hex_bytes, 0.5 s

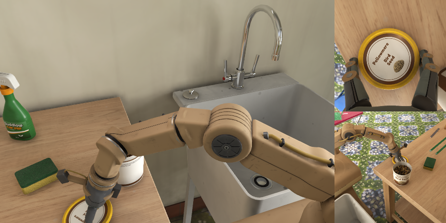R -185 565 415, -38 93 2, -1 -3 100, 106, tips 0 -71 118, 10 63 123, -10 64 122. Camera 1460, 0 56 83, 100 0 0

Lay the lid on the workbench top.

8BD80D5AB8008008000008007BA7DC8008847A480086F7B6
